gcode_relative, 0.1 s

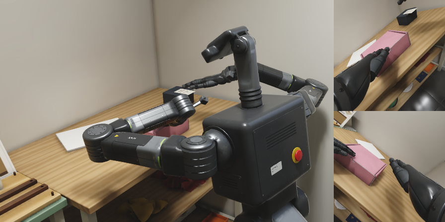R 499 -249 128, 26 24 -94, 86 37 34, 30, tips 55 104 74, 27 144 97, 4 153 102, -18 145 97, -40 123 85. L 424 -24 55, 9 -19 -98, -98 16 -12, 30, tips 55 -104 74, 27 -144 97, 4 -154 102, -18 -145 97, -40 -123 85. Base. Camera -603 853 701, 72 -59 -37, -65 -75 -8

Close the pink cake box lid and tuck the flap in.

T1 G91 G1 X1.0 Y-0.8 Z0.3 A0.0 B0.0 C0.0 S29.5
T2 G91 G1 X0.0 Y0.0 Z0.0 A0.0 B0.0 C0.0 S28.8
